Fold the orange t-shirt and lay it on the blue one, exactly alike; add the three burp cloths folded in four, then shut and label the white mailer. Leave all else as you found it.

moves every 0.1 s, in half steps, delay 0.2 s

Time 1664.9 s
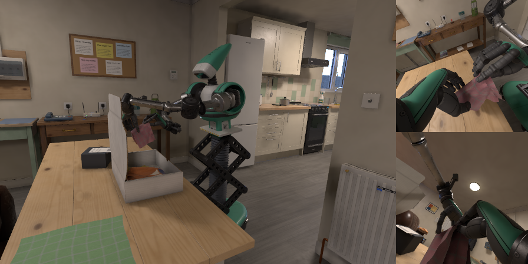C512 R420557574419524446480403487000t514540625i520551626m504550625r487547622l472549609e431548680 L408566566528594520554502416041t515481624i521425625m504425625r487425622l473423610e488529536

hold
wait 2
Lt500495500i500503500m500503500r500504500l500502500
Lt500494500i500504500m500504500r500505500l500503500
Lt500494500i500504500m500504500r500505500l500503500
Lt500495500i500504500m500504500r500505500l500503500
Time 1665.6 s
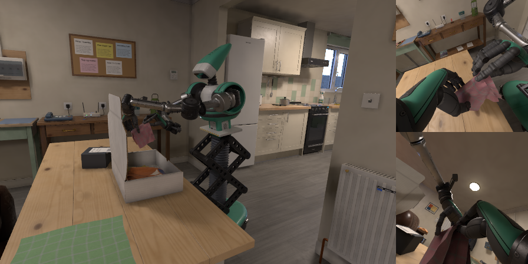C512 R420558574419524446480403487000t514540625i520551626m504550625r487547622l472549609e431548680 L408567566528594520554502416038t515479624i521426625m504426625r487426622l473424610e488530535

Lt500496500i500504500m500504500r500505500l500504500
Lt500496500i500504500m500504500r500505500
Lt500496500i500504500m500504500r500505500l500504500
Lt500496500i500504500m500504500r500505500l500505500
Lt500496500i500504500m500504500r500505500l500505500
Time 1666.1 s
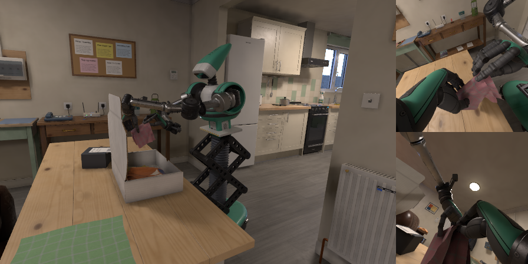C512 R420557574419524446480403487000t514540625i520551626m504550625r487547622l472549609e431548680 L408567566528594520554502416025t515472624i521432625m504433625r487434622l473429610e488530535

Lt500496500i500504500m500504500r500505500l500506500
Lt500496500i500504500m500504500r500505500l500506500
Lt500496500i500504500m500504500r500505500l500506500
Lt500495500i500504500m500504500r500505500l500506500
Lt500495500i500504500m500504500r500505500l500506500
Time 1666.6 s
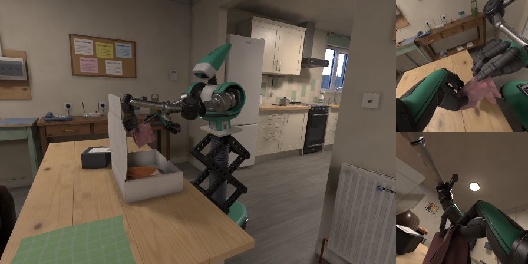C512 R420557574419524446480403487000t514540625i520551626m504550625r487547622l472549609e431548680 L408567566528594520554502416013t515466625i521438625m504439625r487442622l472437610e488530535

Lt500495500i500504500m500504500r500505500l500506500
Lt500495500i500505500m500504500r500505500l500506500
Lt500495500i500505500m500504500r500506500l500506499
Lt500494500i500505500m500505500l500506499
Lt500493499i500506499m500505500
